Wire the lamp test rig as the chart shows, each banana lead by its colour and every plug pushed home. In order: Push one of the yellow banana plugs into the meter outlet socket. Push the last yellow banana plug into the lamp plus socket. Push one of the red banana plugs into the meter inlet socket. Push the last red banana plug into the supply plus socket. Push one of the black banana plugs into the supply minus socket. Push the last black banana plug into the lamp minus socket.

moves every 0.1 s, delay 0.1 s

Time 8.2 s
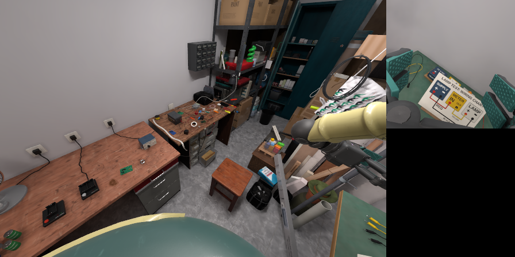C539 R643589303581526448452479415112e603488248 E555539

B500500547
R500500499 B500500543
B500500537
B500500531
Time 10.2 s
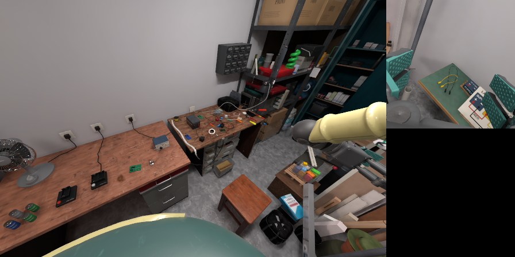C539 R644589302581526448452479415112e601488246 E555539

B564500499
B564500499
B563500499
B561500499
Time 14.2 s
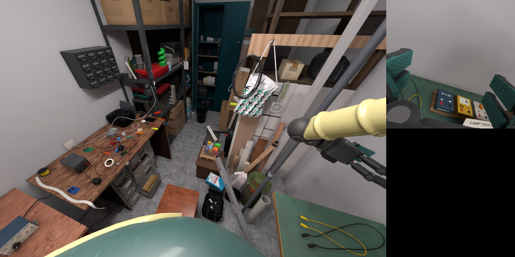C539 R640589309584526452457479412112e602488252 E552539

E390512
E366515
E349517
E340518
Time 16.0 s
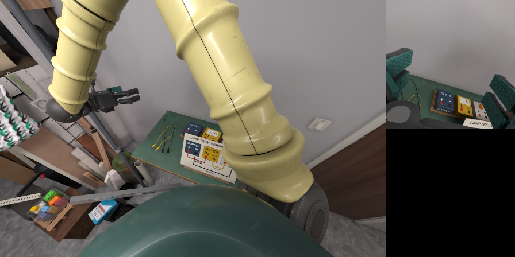C548 R428586375553527580585479451112e482484333 E466549

R499520503493497514500e513496506
R499528505489496518481
R499536509485495524500
R499543511483494528472
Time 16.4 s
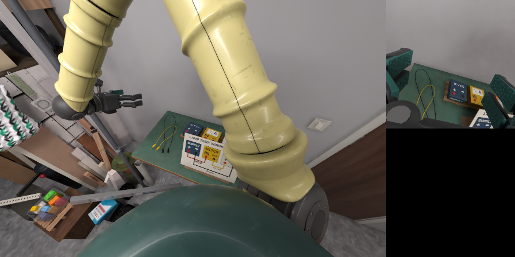C548 R427596377541547578590493457112e492484342 E466549

R498544509483494529500
R497544507483494530470
R496543507482495530500
R497543508482495529491
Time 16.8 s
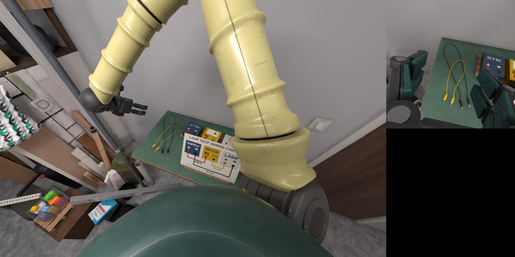C548 R426612380513573567590519462074e509491357 E466549

R498543509482494529500
R498543508482494530493
R498538507484495527500
R499532505486496522497
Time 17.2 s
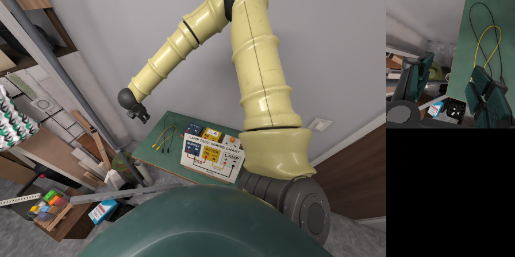C548 R425633384470586542577548458059e541517380 E466549

R498523503490497517500e547555523
R499515501494498511500e537549517
R500507501497499506500e522530509
R500502500e509511503
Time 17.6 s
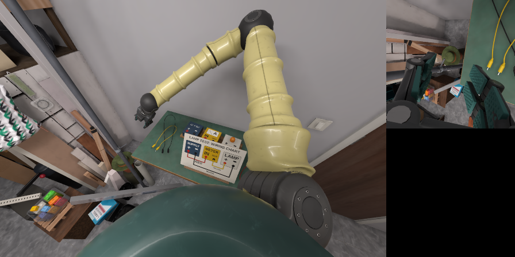C549 R424641386451582530567557453056e556535387 E466549

Re503503501
hold
hold
R500500500
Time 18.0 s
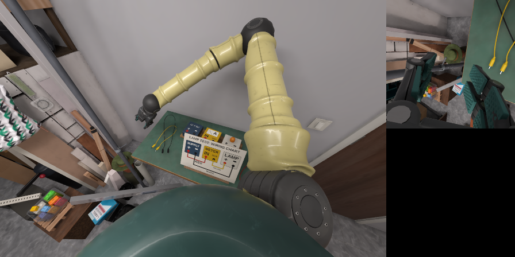C548 R424642386450581530567558453056e556536387 E466549

R499500500500499500500
R498499500501498500500
R497499500502497500500
R496500500504495499500
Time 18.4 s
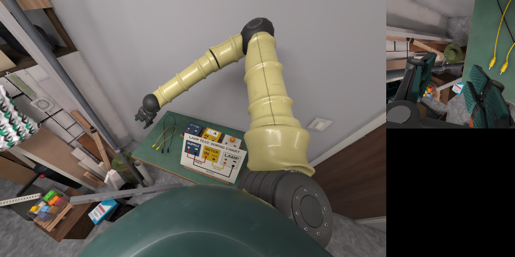C548 R424641386449581529568559455056e556535387 E466549

R495500501506492499500
R493500501508490499500
R491500501510487499500
R489499501511485499500
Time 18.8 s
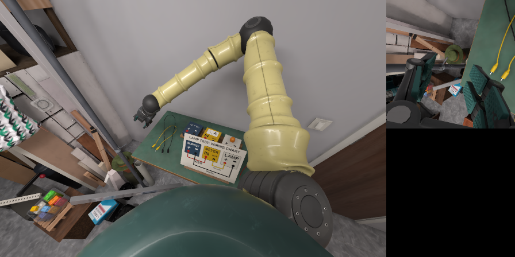C548 R422642386447579530572561468056e554535387 E466549

R489499502513484499500
R489500501515482498500e494502501
R487501500516479497500e493501501
R485500498518477497500
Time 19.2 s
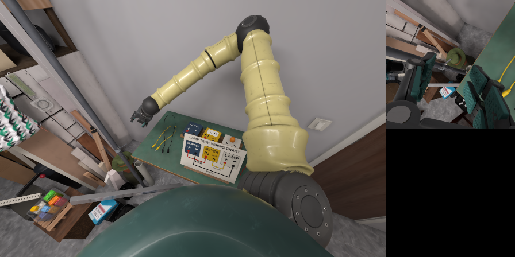C548 R417642387441574532578562499056e551534387 E466549

R485500497520475497500
R485501495521473496500
R485502494523472496500e488499500
R485503492525470496500e488500500
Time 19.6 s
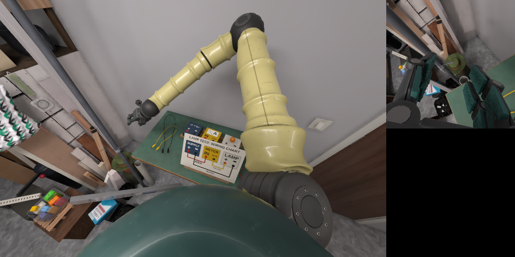C548 R411642386433569529573552545056e545532387 E466549

R486505491526469495500e486499499
R485505488528468495500e484497499
R488507487528467495500e485498499
R490509485529465494500e485497498
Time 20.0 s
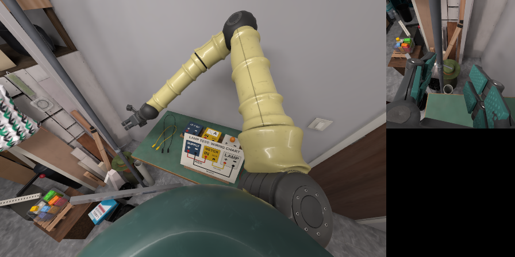C549 R404644382426563522543520588056e539531386 E466549

R491511484531464494500e484497498
R493512483531464494500e483497498
R496514483532462494500
R499516484532462494500
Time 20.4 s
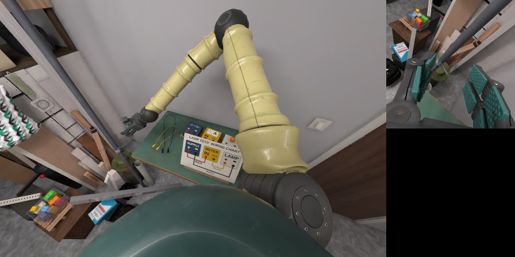C548 R400649374423563508483468593056e529530385 E466549

R501518483532461494500
R504520484532460494500
R507521487532460494500
R510522490531460495500
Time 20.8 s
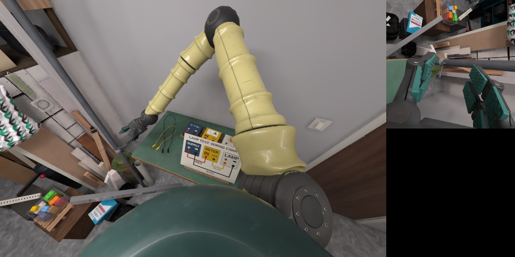C548 R401658367427569495436436542056e521527383 E466549

R512523490530459495500
R514523493529460494500
R515523496529460494500
R516523499528459494500
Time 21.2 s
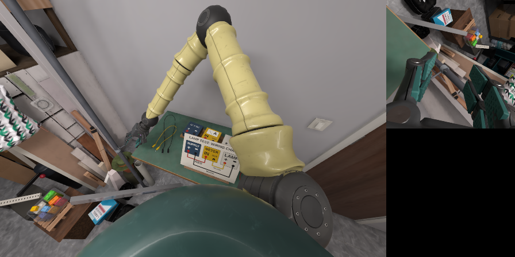C549 R406667364437577487427436477056e515527382 E466549

R518521502526461494500
R519520505525461494500e483497493
R518518507523462493500
R518517509522463493500
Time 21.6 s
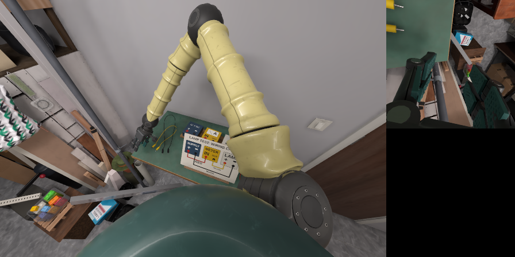C548 R414676365452586486457463418056e509526379 E466549

R517515512521465493500
R516514513519466493500
R514511514517468493500
R514510515516470493500
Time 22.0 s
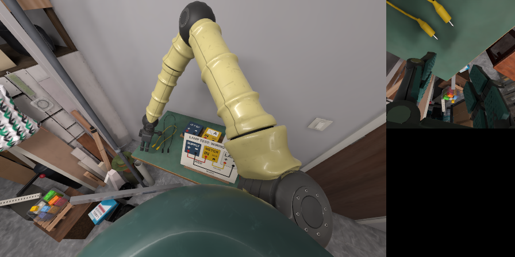C548 R422683370467594492507494400056e503525377 E466549

R512508515515471493500e485496493
R510506514514474493500e487498494
R509505514512477494500e488497494
R508504513511479494500e489498494
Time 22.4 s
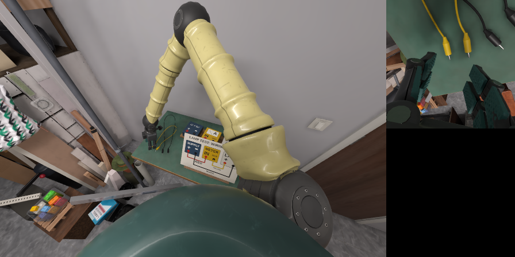C548 R427687376477597502549513414056e498525375 E466549

R507503512510481495500e491498495
R506502511508484495500e492498496
R504501509507487496500e493499497
R503501507505490497500
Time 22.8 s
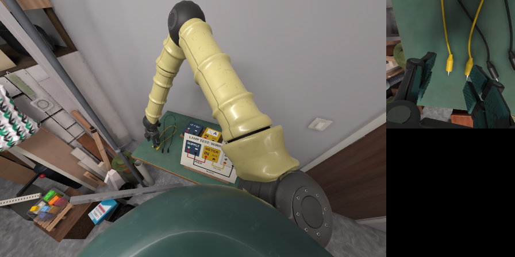C548 R430689382483598510573519434056e495524374 E466549

R502501505504492497500
R501500504503495498500
R501500502
hold
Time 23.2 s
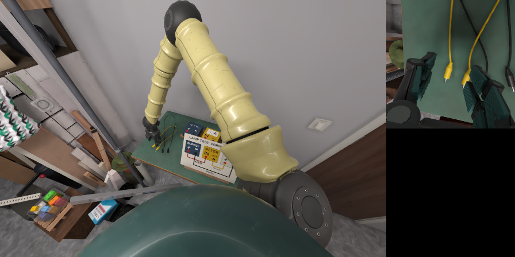C548 R431690384486598514581520445056e492524372 E466549

R499499500500500500500
R499499499
hold
R500502500500500500490
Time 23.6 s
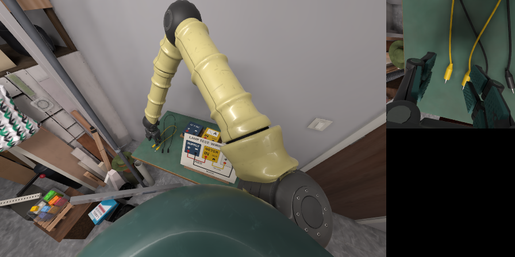C548 R431689385486598514582520446056e492524372 E466549

R499507500499500500500e503508505
R498513501498500501476
R498518502498500501500
R497520502498500501469
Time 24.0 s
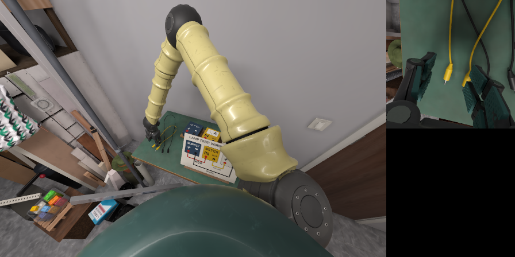C548 R431692385485598513581520445056e493527374 E466549

R496520501
R497516501500500501497
R499511501e498511503
R499506501
